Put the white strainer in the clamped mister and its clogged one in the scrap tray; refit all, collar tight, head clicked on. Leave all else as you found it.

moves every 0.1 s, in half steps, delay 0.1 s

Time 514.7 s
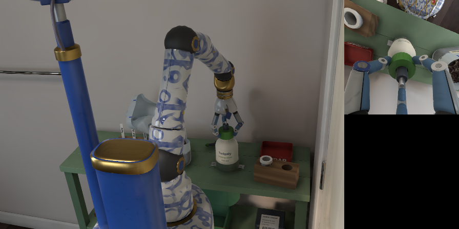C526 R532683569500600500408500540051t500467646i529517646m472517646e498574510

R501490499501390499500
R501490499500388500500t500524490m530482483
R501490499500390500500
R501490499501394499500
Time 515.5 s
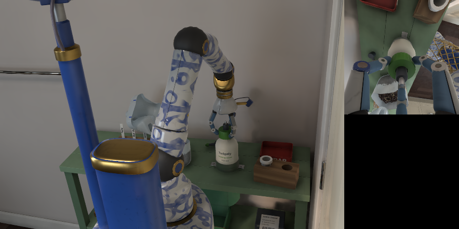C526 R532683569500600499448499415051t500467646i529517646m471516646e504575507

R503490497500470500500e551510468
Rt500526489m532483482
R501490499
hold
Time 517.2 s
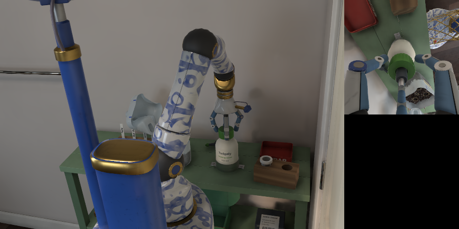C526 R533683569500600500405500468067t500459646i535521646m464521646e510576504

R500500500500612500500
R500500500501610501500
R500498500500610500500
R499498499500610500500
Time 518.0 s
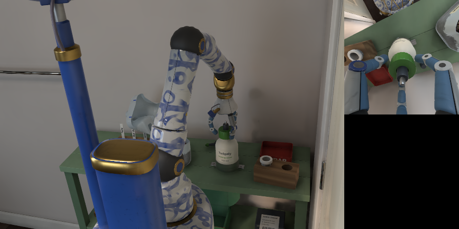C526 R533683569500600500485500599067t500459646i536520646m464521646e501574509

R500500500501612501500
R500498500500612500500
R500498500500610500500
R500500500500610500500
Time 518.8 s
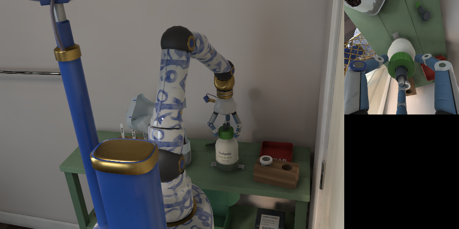C526 R533683569500600500598500518067t500459646i536520646m464521646e495574512

R500498500500610500500
R500498500500610500500
R500500500500612500500
R500500500501610499500
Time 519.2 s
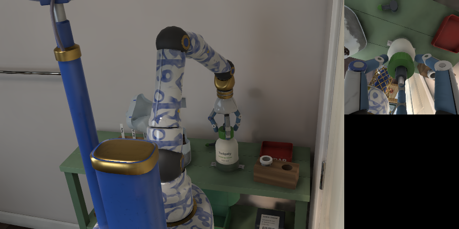C526 R533682569500600500580500440067t500459646i536520646m464521646e492575515

R500500500501610499500
R499500499500610500500
R500500500500610500500
R500500500500610500500
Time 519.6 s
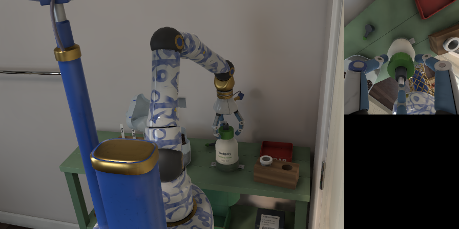C526 R533683569500600500511500401067t500459646i536520646m464521646e487576517

R500500500500610500500
R500500500500600500500
R500498500500560500500
hold
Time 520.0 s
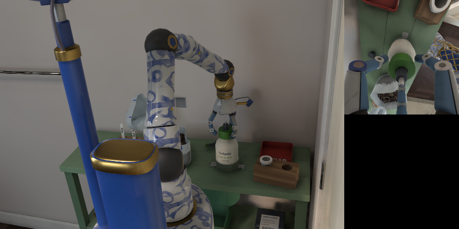C526 R533683569500600500440500420067t500459646i536520646m464521646e483577520

R500500500500502500500
hold
Rt500503500i497499500m502498500
Rt500504500i496498500m507495500e492504506
Rt500504500m504497500
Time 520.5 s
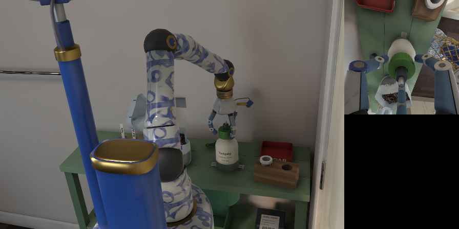C526 R533682569500600500438500422062t500461646i534520646m466520646e482578521

R500500500500498500500t500504500i496497500m504498500e490504507
Rt500504500i496497500m504498500e492504506
R500500500500496500500t500504500i496498500m501500500
R500500500500484500500t500506499i492496498m508495498
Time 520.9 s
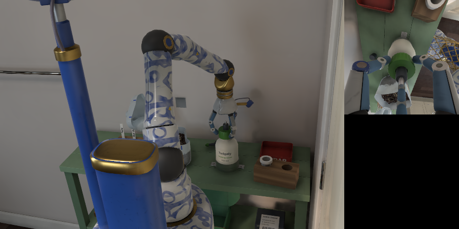C526 R533683569500600500439500421055t500465646i531518647m469518647e480578522

R500498500500446500500t500517494i478487491m523487491
R499498499500410500500t500527488i467480481m535480481
R500498500500392500500t500528487i465479479m537480479
R501496499500390500500t500527489i467481481m535482481
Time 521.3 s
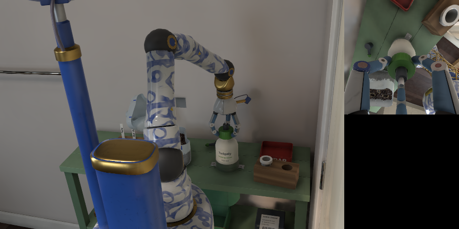C526 R533683569500600500481500402051t500467646i529516646m470516646e483577520

R501496499500388500500t500526489i468482482m534482481
R500496497500390500500m534482482
R500496497500390500500t500525489m533483482
R501496499500390500500
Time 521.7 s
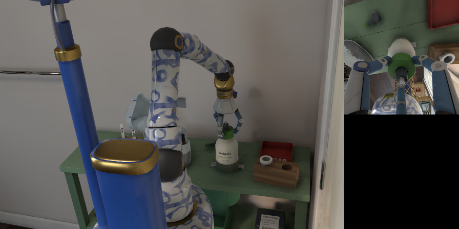C526 R532683569500600500559500419051t500467646i529516646m470516646e487576517

R501494499500388500500t500525490i468482483
R501494499500388500500
R501494499500390500500t500525489i467482482m534483482
R501494499500390500500m533483482
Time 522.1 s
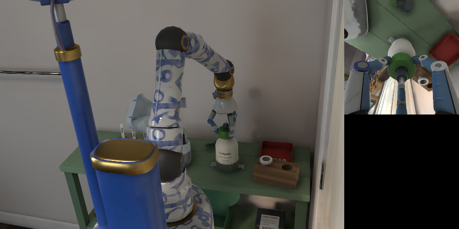C526 R532682569500600499600500498051t500467646i529516646m471516646e492575514

R503494497500390500500
R503494497500390500500
R501494499500390500500
R501494499500390500500
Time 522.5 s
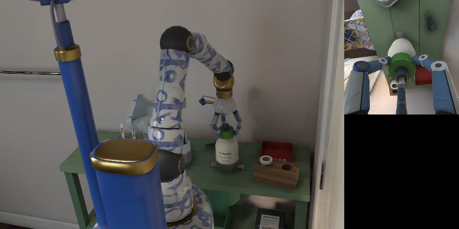C526 R532682569500600500570500572051t500467646i529516646m471517646e496574512

R503492497500390500500
R503492500500388500500
R503492500500390500500
R503492500500390500500
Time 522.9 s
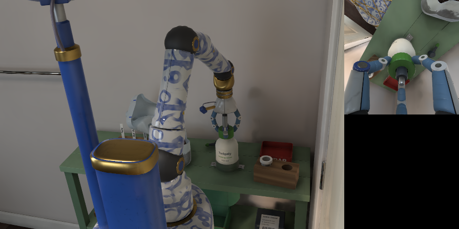C526 R532682569500600500505500600051t500467646i529516646m471517646e498574510

R503492500500388500500
R503492500500388500500
R501492499500390500500
R501492499500390500500
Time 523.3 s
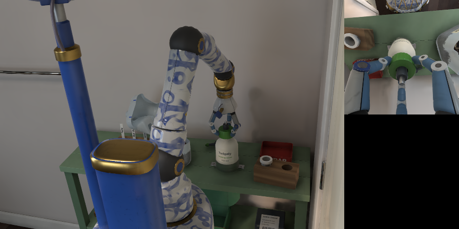C526 R532682569500600500430500572051t500468645i529516646m471517646e502574508

R501492499500390500500
R501490499501390499500
R500490500501390499500
R500490500499388499500
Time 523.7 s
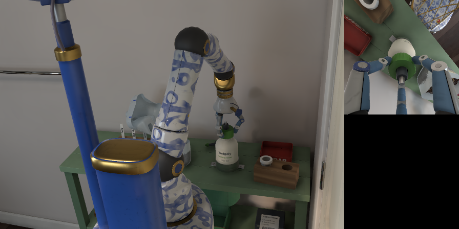C526 R532682569500600500400500498051t500468645i529517646m470517646e505574506

R501490499499390499500
R501490499500390500500e523502484
R500490497500388500500
R500490497500398500500t500525490m535483481e529504480
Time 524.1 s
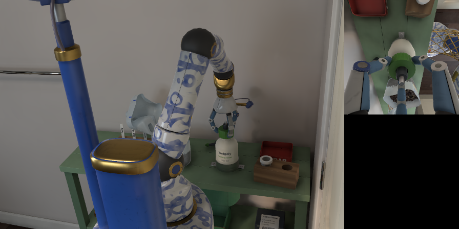C526 R532682569500600499441500419051t500468645i528517646m470517646e511576503

R500490497500440500500e521504484
R501490499500480500500
hold
Rt500524490i468482482m534484482
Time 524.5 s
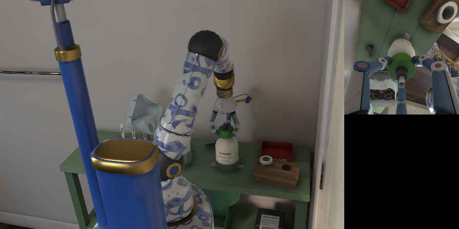C526 R532682569500600499465499406051t500467646i529517646m470517646e514577502

Rt500517494i476487489m525488489
R500492497t500505499i493496498m508496498
R500494497t500499500i501500500m499500500e504498493
R500496497500504500500t500499500i501501500m499501500
R501498499t500499500i501501500m499501500
R500502500500504500500t500499500i502501500m499501500
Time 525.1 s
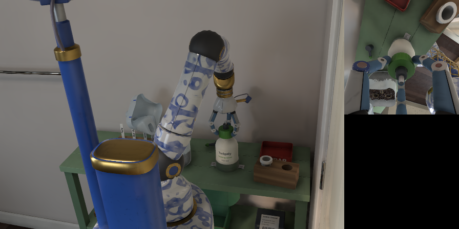C526 R533681569500600500464500407055t500465646i530517647m468517647e515577501

R499504499500516500500t500495500i505503500m497503500
R499502499500554500500t500494500i505503500m496503500
R500500500500590500500t500496500m497502500
R500500500501606501500m499501500
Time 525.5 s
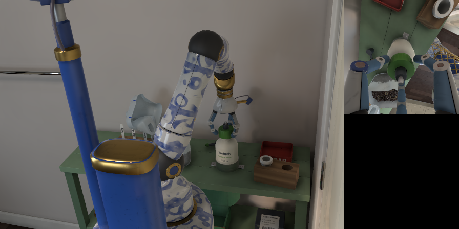C526 R533682569500600500448500415063t500460646i534520647m465520647e514576502

R500500500501610499500
R500498500500610500500
R500498500500610500500
R500500500500610500500
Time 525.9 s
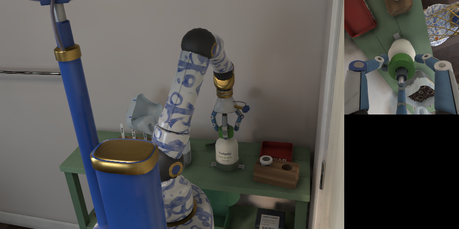C526 R533682569500600500401500488066t500459646i536520647m464521647e508575504

R500500500500610500500
R500498500500610500500
R500498500500610500500
R500500500500610500500
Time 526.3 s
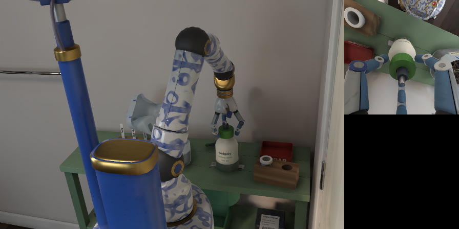C526 R533682569500600500423500564066t500459646i536521647m464521647e504574507

R500500500500610500500
R500500500500610500500
R500498500500610500500
R500498500500610500500
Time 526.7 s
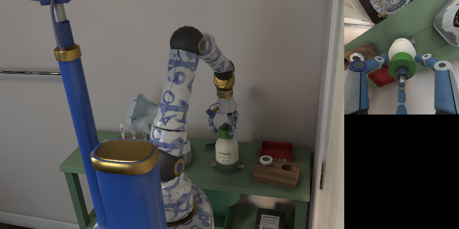C526 R533682569500600500484500599066t500459646i536521647m464521647e501574508

R500500500500610500500
R500500500500610500500
R500500500500612500500
R500500500501610499500
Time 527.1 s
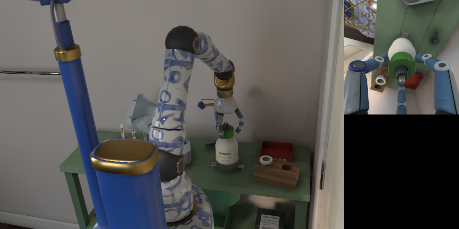C526 R533682569500600499561501579066t500459646i536521647m464521647e498574510

R500500500501610499500
R499498499501610501500
R499500499501610501500
R500500500500610500500
